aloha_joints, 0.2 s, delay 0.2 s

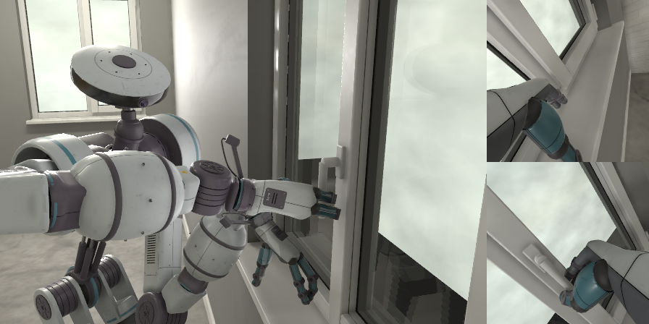R joints -40 125 70 133 27 -34 160, 646 18 1286, 18 92 -34, 98 -19 0, 15, tips 22 41 153, 30 74 155, 6 78 155. L joints 34 -23 -8 143 -27 -115 -16, 521 92 1003, 0 0 -100, -100 0 0, 119, tips 21 14 152, 30 -130 154, 6 -130 154. Torso joints 475. Camera 963 -803 1602, -51 82 -26, 85 53 0
[0.598, -0.410, -0.133, 2.497, -0.474, -2.008, -0.274, 1.00, 0.021, 0.014, 0.152, 0.030, -0.130, 0.154, 0.006, -0.130, 0.154, -0.703, 2.186, 1.216, 2.316, 0.478, -0.588, 2.785, 0.12, 0.022, 0.041, 0.153, 0.030, 0.074, 0.155, 0.006, 0.078, 0.155, 0.475]

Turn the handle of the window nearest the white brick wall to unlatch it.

[0.597, -0.410, -0.134, 2.497, -0.474, -2.008, -0.274, 1.00, 0.021, 0.014, 0.152, 0.030, -0.130, 0.154, 0.006, -0.130, 0.154, -0.702, 2.184, 1.216, 2.317, 0.478, -0.588, 2.785, 0.03, 0.023, 0.052, 0.150, 0.030, 0.068, 0.152, 0.006, 0.076, 0.153, 0.475]
